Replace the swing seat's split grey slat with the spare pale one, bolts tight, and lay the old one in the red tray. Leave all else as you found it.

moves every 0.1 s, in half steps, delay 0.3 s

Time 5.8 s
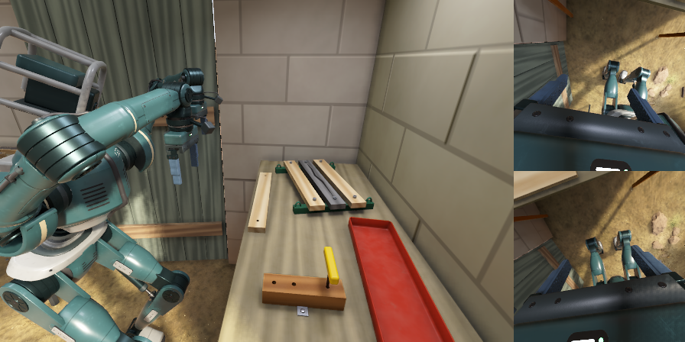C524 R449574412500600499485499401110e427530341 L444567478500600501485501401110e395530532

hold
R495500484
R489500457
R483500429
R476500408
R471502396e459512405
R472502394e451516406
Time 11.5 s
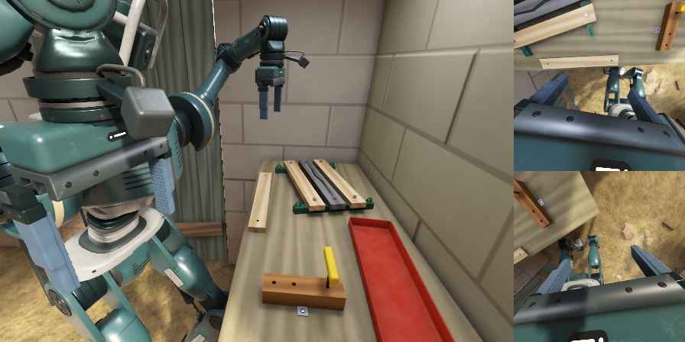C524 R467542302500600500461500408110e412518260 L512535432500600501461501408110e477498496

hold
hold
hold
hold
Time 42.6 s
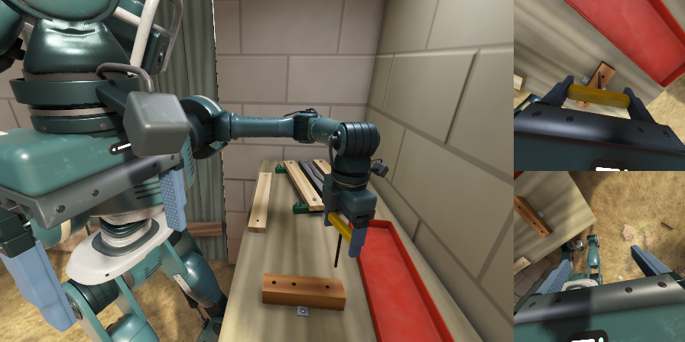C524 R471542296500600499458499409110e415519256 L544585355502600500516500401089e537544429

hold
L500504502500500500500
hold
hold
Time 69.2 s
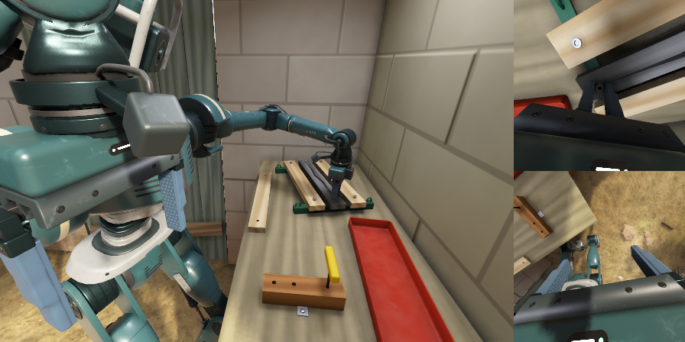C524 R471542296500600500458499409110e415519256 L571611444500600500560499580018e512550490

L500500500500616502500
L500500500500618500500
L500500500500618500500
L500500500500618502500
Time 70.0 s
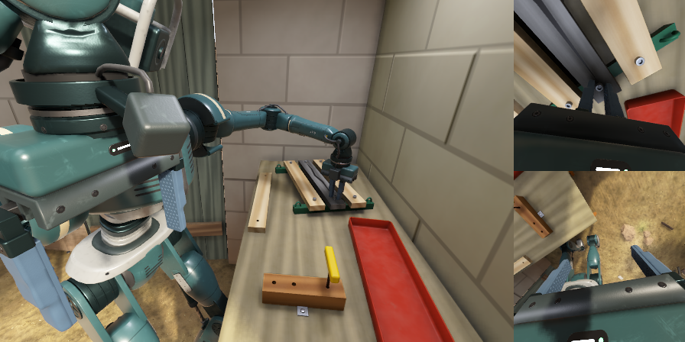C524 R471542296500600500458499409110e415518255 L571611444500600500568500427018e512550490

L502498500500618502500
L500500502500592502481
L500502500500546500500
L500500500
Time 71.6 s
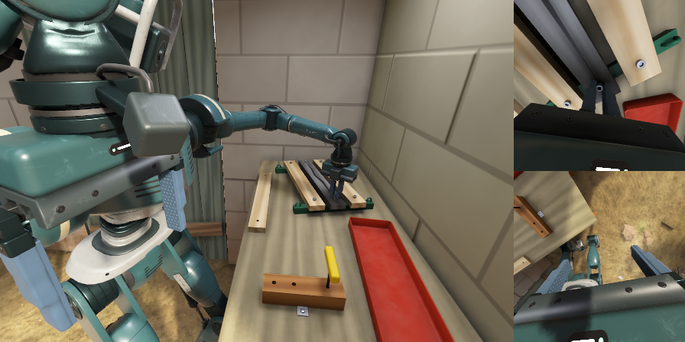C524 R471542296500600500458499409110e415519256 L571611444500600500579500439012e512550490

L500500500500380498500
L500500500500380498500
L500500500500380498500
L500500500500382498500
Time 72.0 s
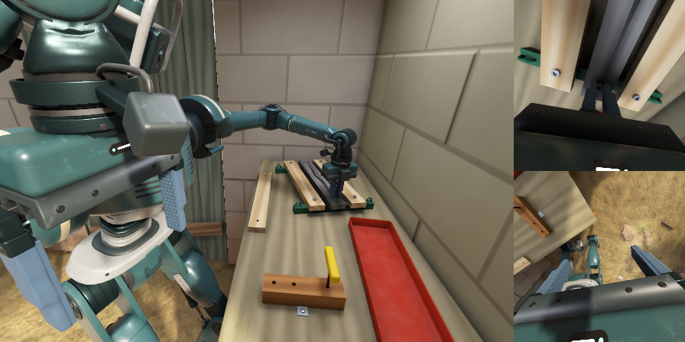C524 R471542296500600500458499409110e415519256 L571611444500600500597500523012e513550490

L500500500500382498500
L500500500500380498500
L500500500500380498500e502498498
L500500500500380500500
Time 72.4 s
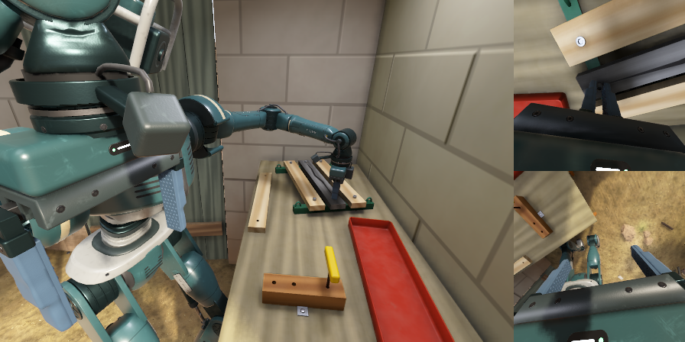C524 R471542296500600499458499409110e415519256 L571611444500600500543500590012e512550490

L500500500500380500500
L500500500500380500500
L500500500500382498500
L500498500500406498500
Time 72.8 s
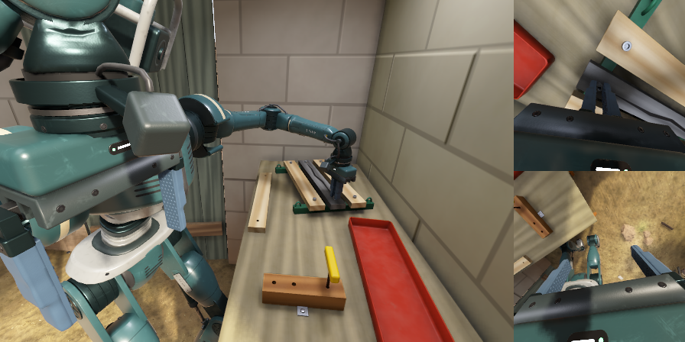C524 R471542296500600500458500409110e415519256 L571611444500600500447500585012e512550490

L500494500500454500500
L500494500
hold
hold
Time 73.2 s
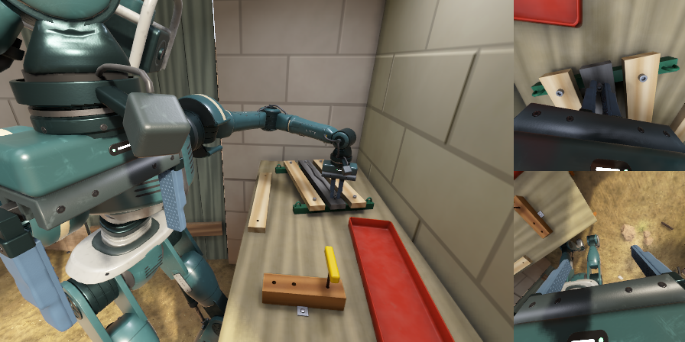C524 R471542296500600500458499409110e415519256 L571611444501600500404501527012e512551490

hold
L500488500
L500474500
L500464500e502486500
L498458496502502500500
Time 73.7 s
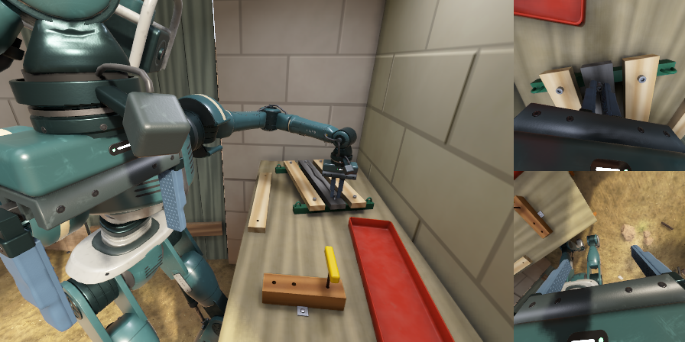C524 R471542296500600500458499409110e415519256 L571610444500600500403500526012e512551490

L490456477502520500500
L477460452500544500500
L461470425500570502500
L449480404500590502500
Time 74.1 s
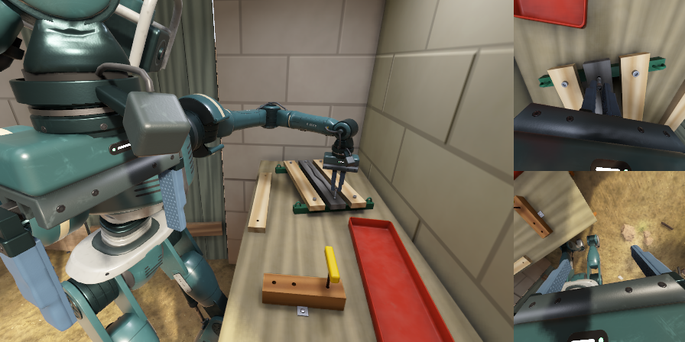C524 R471542296500600499458499409110e415519256 L571603444500600500403500526012e512548490

L443488396500600502500
L441492394498602502500e535502460
L442492392498604502500e540500451
L442490392500604502500
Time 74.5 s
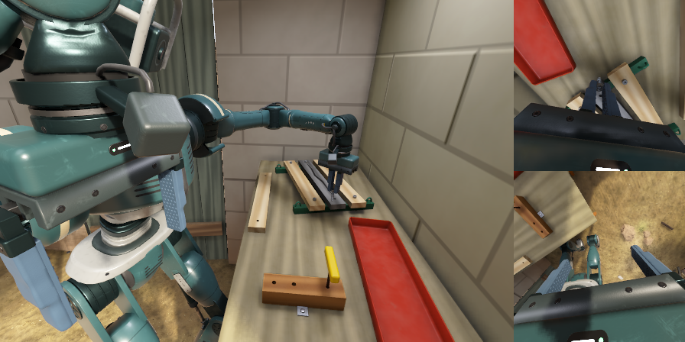C524 R471542296500600499458499409110e415519256 L561596426500600501434499575012e516548486

L442488392500604500500
L441490394498602500500
L443490396498602502500
L443490396500602502500
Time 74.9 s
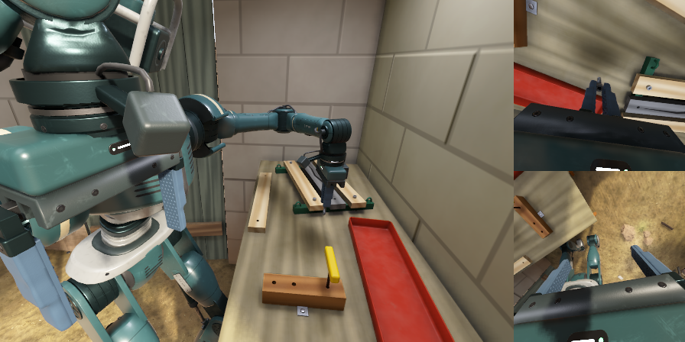C524 R471542296500600499458499409110e415519256 L549594403500600501505499600012e525549475

L443490394500602502500
L441490394500602500500
L443492396498600500500
L445498402498594502500
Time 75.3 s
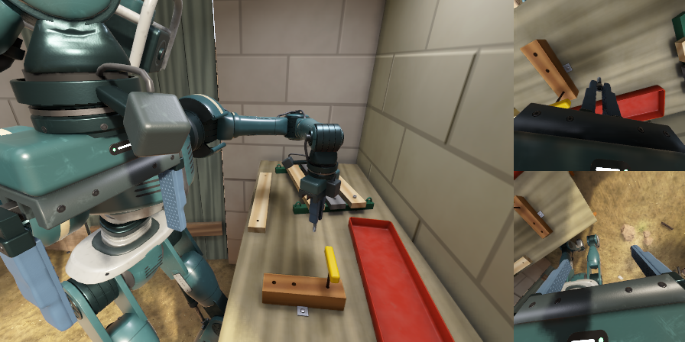C524 R471542296500600499458499409110e415519256 L536592380500600501573499568012e533550456

L456516421500578502500
L470532444500556500500
L484546471498530500500
L493550489498510500500
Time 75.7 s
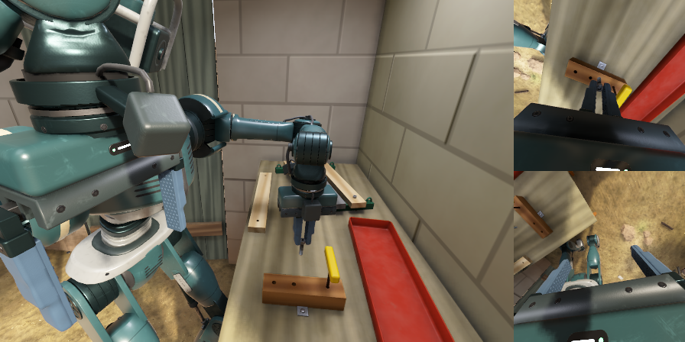C524 R471542296500600499458499409110e415519256 L524591358500600501600500503012e537550433

L500540500
L502524502
L500512500
hold
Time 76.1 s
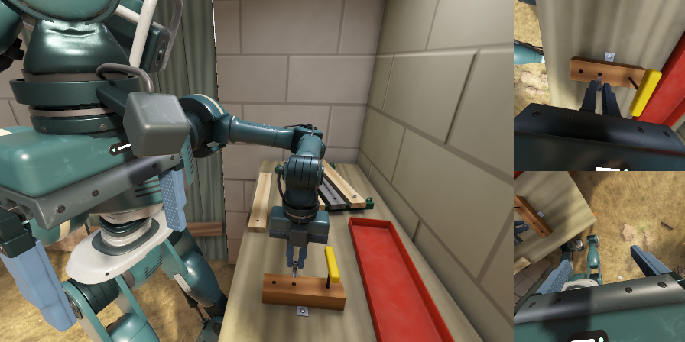C524 R471542296500600499458499409110e415519256 L521601353500600500599500483012e536554425

L500500500
hold
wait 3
L502506502
L502512502
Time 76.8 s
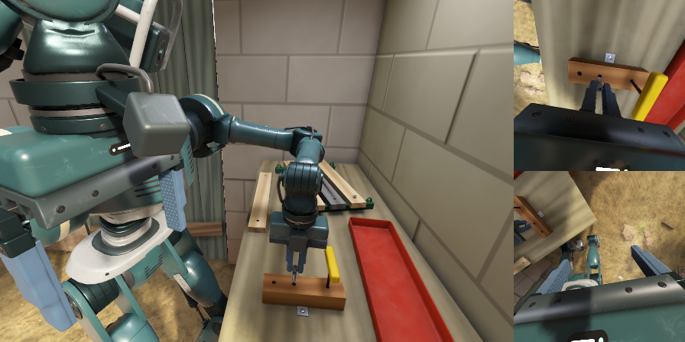C524 R471542296500600500458499409110e415519256 L522603353500600500599500483012e536555425

L502512502
L500510500
L500510500
L500508500
L500504500
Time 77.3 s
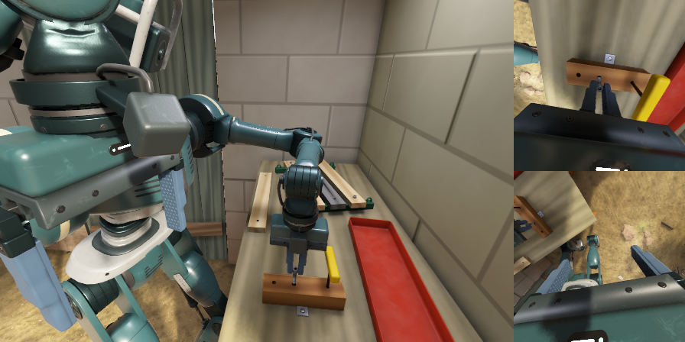C524 R471542296500600500458499409110e415519256 L522605353500600500599500483012e536556426

hold
hold
hold
L500508500
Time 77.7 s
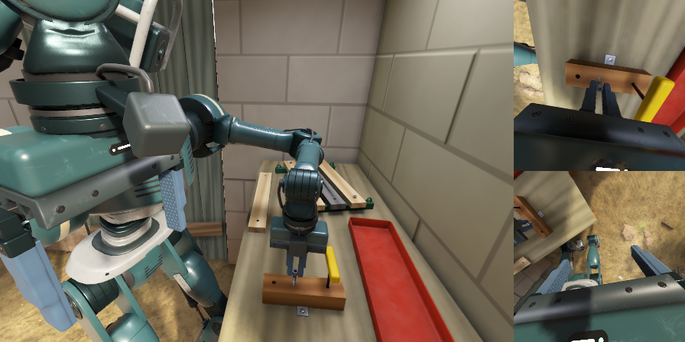C524 R471542296500600500458499409110e415519256 L522606353500600500599500483012e536557426

L500516500
L500522500
L500522500
L500522500
L500518500
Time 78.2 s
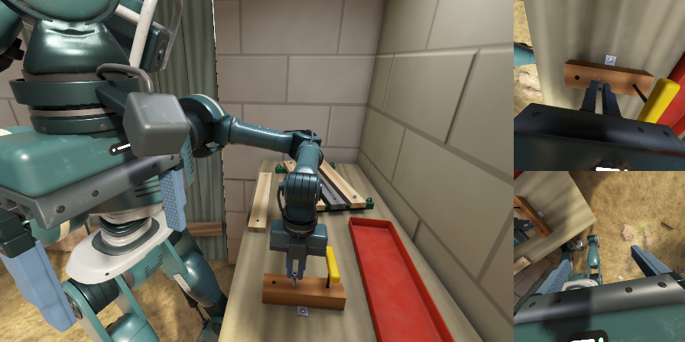C524 R471542296500600500458499409110e415519256 L522608353500600500599500483012e536558426

L500514500
L500510500
hold
hold
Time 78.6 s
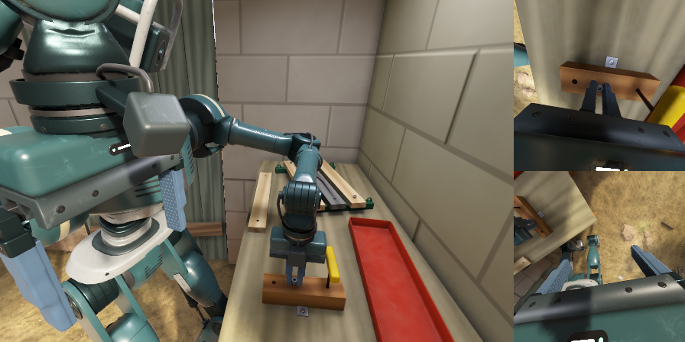C524 R471542296500600500458499409110e415519256 L522613353500600500599500483012e535560426

hold
L500500500500500500510
L500500500500500500509
hold
hold
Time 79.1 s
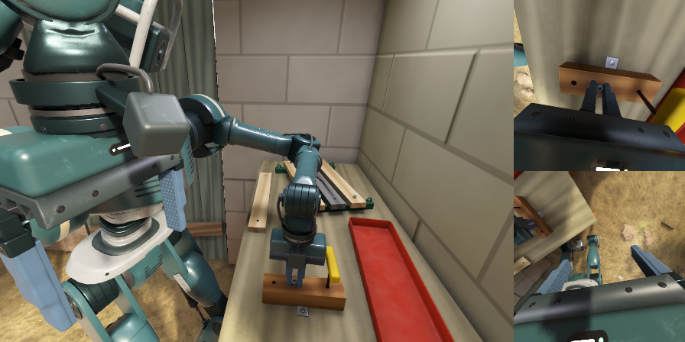C524 R471542296500600500458499409110e415519256 L522614353500600500599500483012e535561426

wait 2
L500488500
L500476504500502500500
L505470520
L511470541500504500500
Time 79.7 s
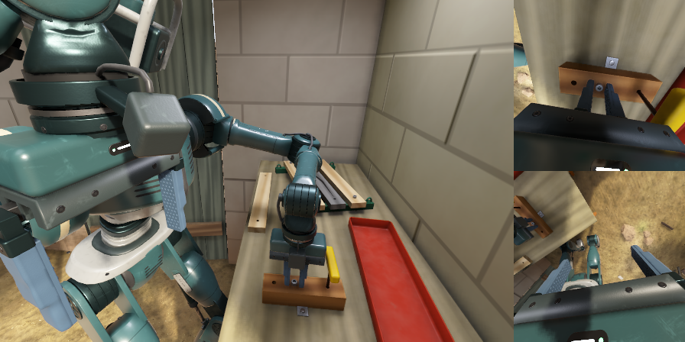C524 R471542296500600500458499409110e415519256 L522614353500600500599500483021e535561426

L519478576500510500500
L525488606500514500500e496482610
L527494622500514500500e485482627
L527496626502514500500e473482630
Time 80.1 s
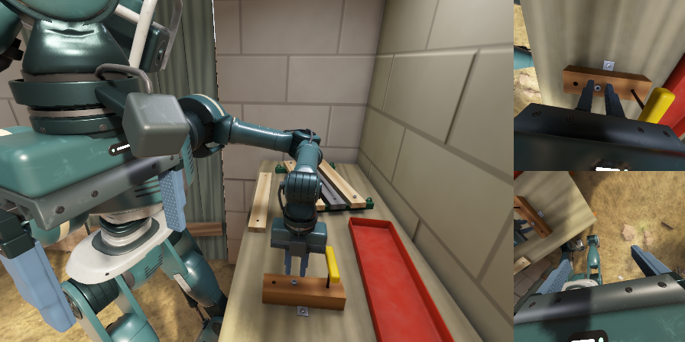C524 R471542296500600500458500409110e415519256 L523608358500600500598500482021e536558431

L529496628502516502500
L529496626502516502500
L529496626500514500500
L529496626500514500500
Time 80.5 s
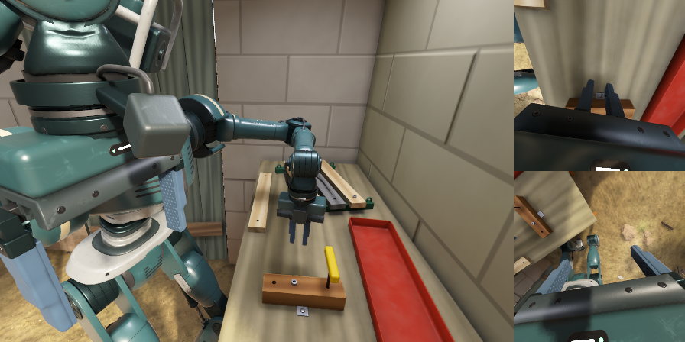C524 R471542296500600500458500409110e415519256 L528606383501600500596499472021e533554457

L529498628502516500500
L529498630502516500500
L529496626502514500500
L529496628502514500500
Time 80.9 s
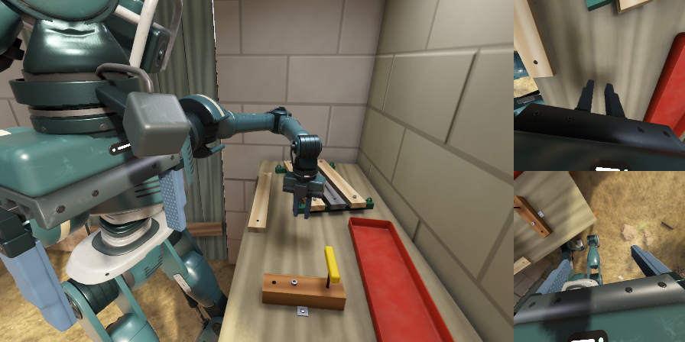C524 R471542296500600500458500409110e415519256 L534605410500600499592500461021e519550483

L529496628502516500500
L529496628502516500500
L529496626502516500500
L529496628502516500500
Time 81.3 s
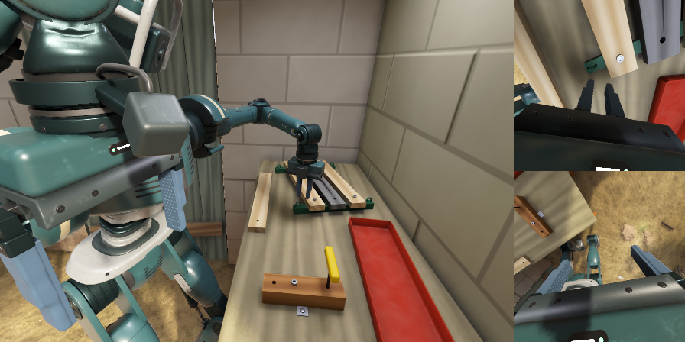C524 R471542296500600500458500409110e415519256 L540605434500600500588500452021e500545500

L529496628500516500500e455492517
L529496628500516500500e469498510
L529496626502516502500e484500505
L527496626502516500500
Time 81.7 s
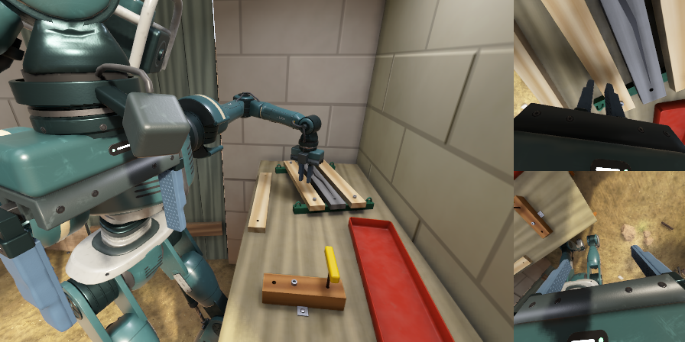C524 R471542296500600500458500409110e415519256 L547604465500600500581500441021e485541506

L529496626502516500500
L529496626502516500500
L529498622502516500500
L528500618502516500500
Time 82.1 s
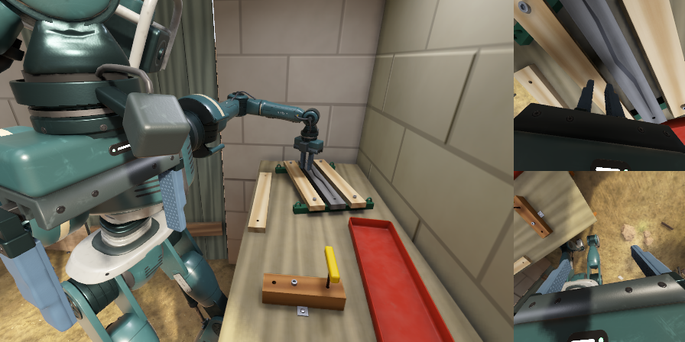C524 R471542296500600500458500409110e415519256 L552603489500600500575500433021e480540508

L523508600500512500500
L517516575500510500500
L511522541
L505522512
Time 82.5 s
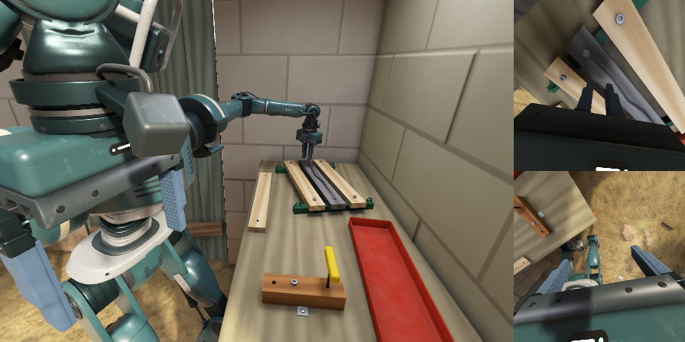C524 R471542296500600500458500409110e415519256 L558602520500600500566500424021e486541506

hold
L500504498502500500500
hold
hold
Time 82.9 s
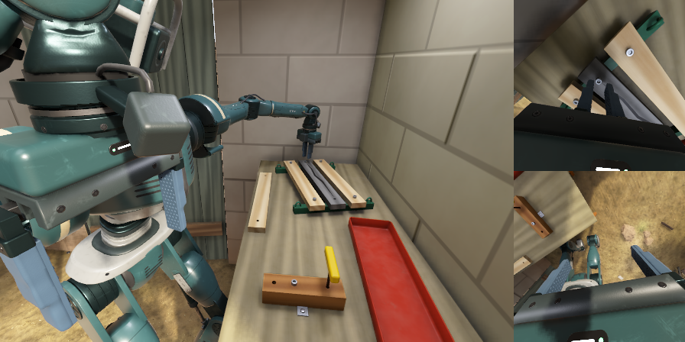C524 R471542296500600500458500409110e415519256 L561606531500600499562499422021e492543504

hold
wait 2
L500514500
L498528502
L500528502
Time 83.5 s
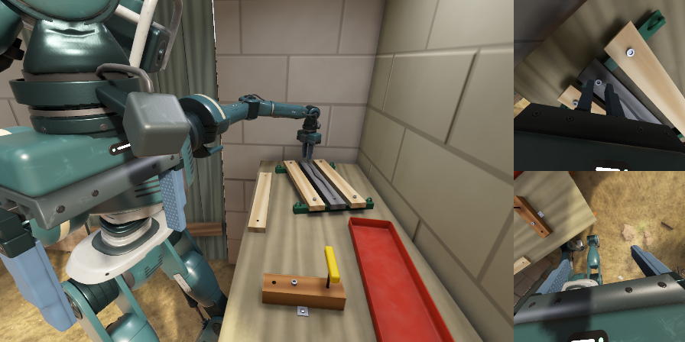C524 R471542296500600500458499409110e415519256 L561607530500600500562500422021e492543504

L500520500
L500510498
hold
hold
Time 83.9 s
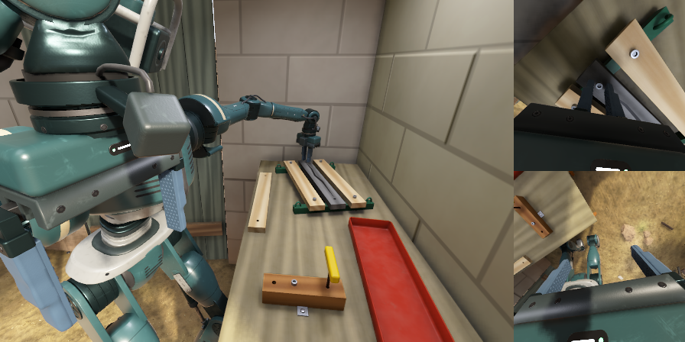C524 R471542296500600499458499409110e415519256 L561611531500600500562500422021e492543503

L500500500500500500479
hold
hold
hold
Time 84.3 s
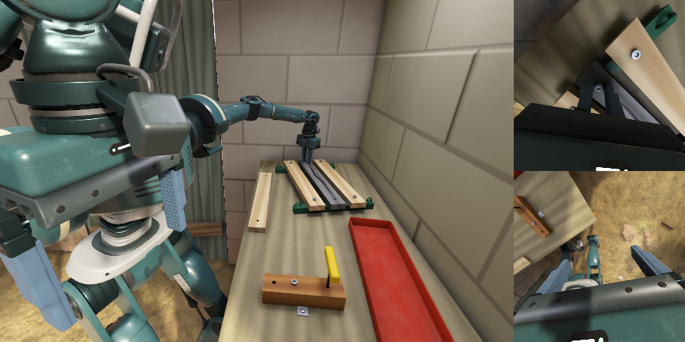C524 R471542296500600500458499409110e415519256 L561612531500600500562500422020e492543503

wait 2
L500500500500454500500
L500500500500406498500
L500500500502384498500
L500500500502384498500
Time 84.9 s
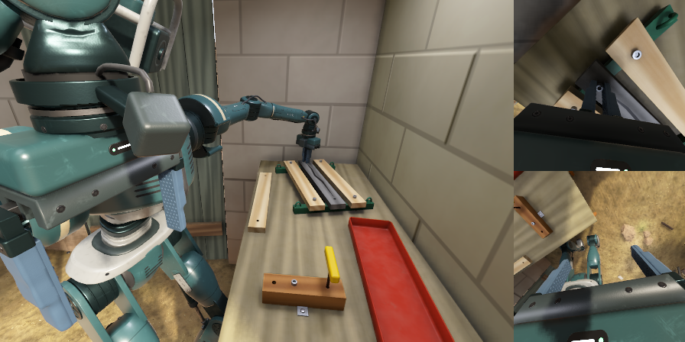C524 R471542296500600499458499409110e415519256 L560612531500600500562500422012e492543503

L500500500500384498500
L500500500500384498500
L500500500502384498500
L500500500502384498500
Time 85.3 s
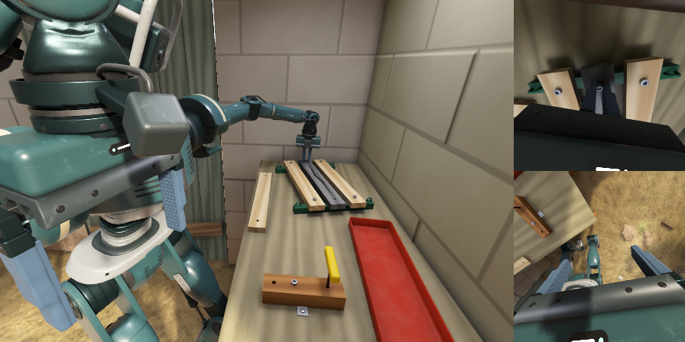C524 R471542296500600499458499409110e415519256 L561612531500600501599500487012e493543503

L500500500502382498500
L500500500500382498500
L500500500502384498500
L500500500502384498500
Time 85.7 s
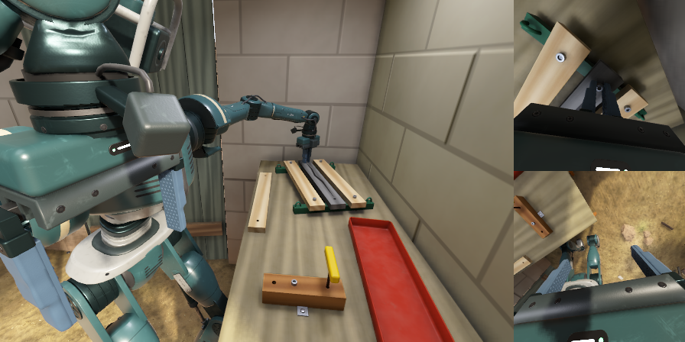C524 R471542296500600500458499409110e415519256 L561612531500600500581500558012e493543503

L500500500502384498500
L500500500502382498500
L500500500502382498500
L500500498500384498500
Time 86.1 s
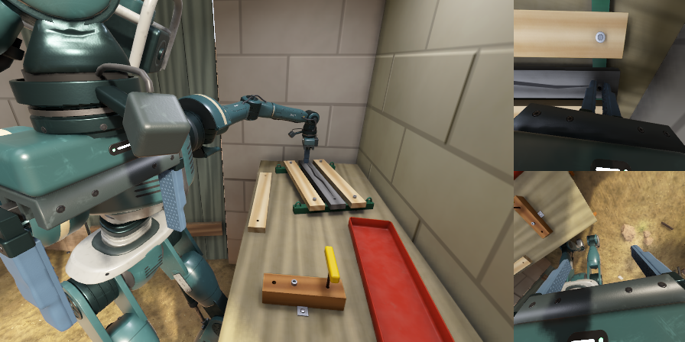C524 R471542296500600500458499409110e415519256 L561612531500600500498500600012e493543503

L500500498500384498500
L500500498500386500500e502506500
L500500498500384500500
L500500498502384500500
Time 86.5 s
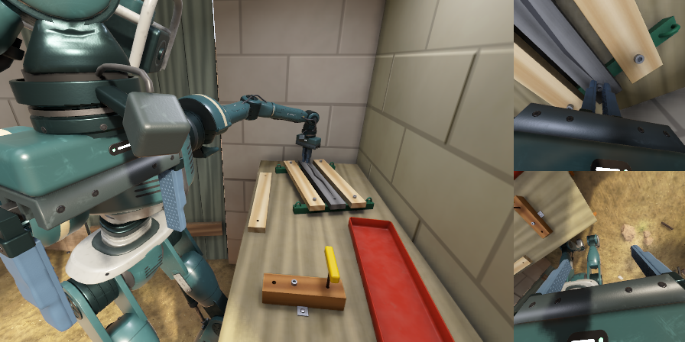C524 R471542296500600499458499409110e415519256 L561612531501600500422500562012e493543503

L500500498502384498500
L500500498502384498500
L500500498500384498500
L500500498500384498500
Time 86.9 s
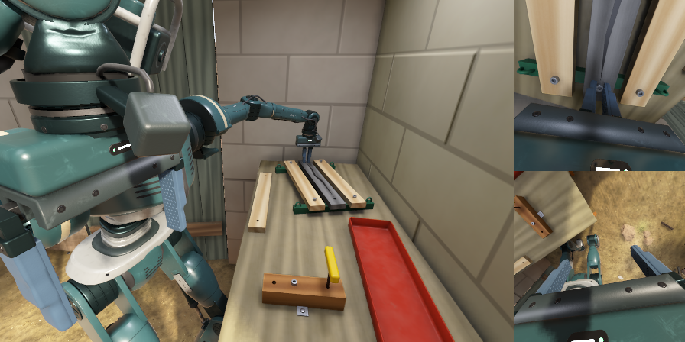C524 R471542296500600499458499409110e415519256 L561612531500600500402500482012e493543503

L500500498500384498500
L500500498500392498500
L500500498500432500500
L500500498500474500500
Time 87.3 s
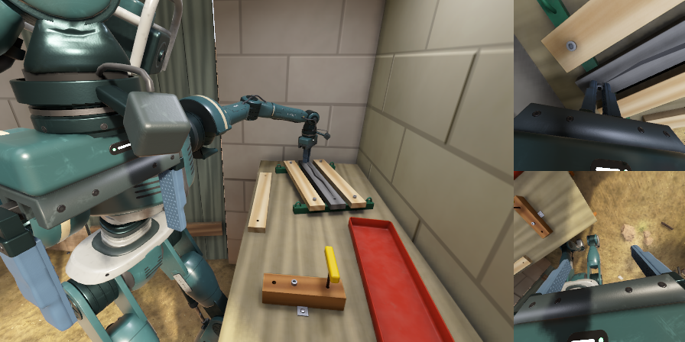C524 R471542296500600499458499409110e415519256 L561612531500600501450501413011e493543503

hold
hold
L500500500500502500510
L500500500500502500507
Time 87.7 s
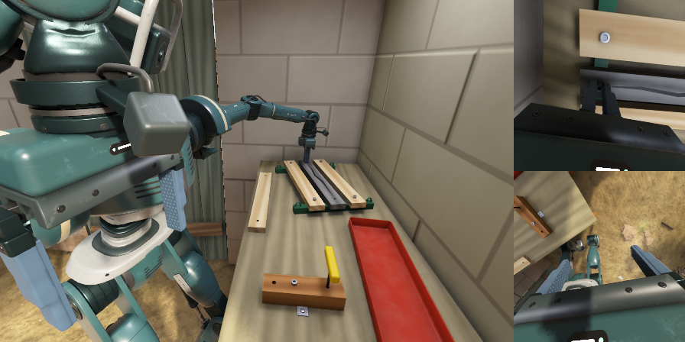C524 R471542296500600499458499409110e415519256 L561612531500600500500500400011e493543503

hold
L500500500
L500500500500508500500
L500500500500548500500
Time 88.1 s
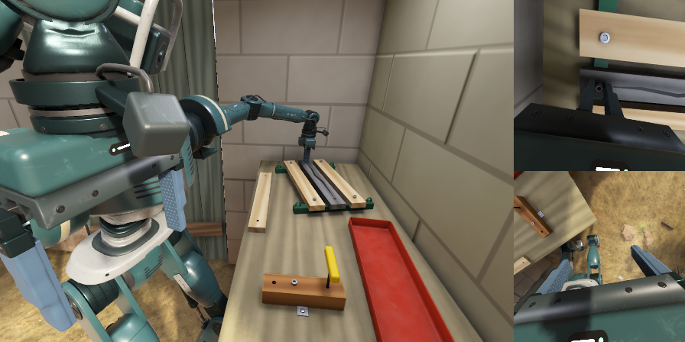C524 R471542296500600500458499409110e415519256 L561612531500600500500500400021e493543503

L500500500500592502500
L500500500498612502500
L500500500498618502500
L500500500498618500500
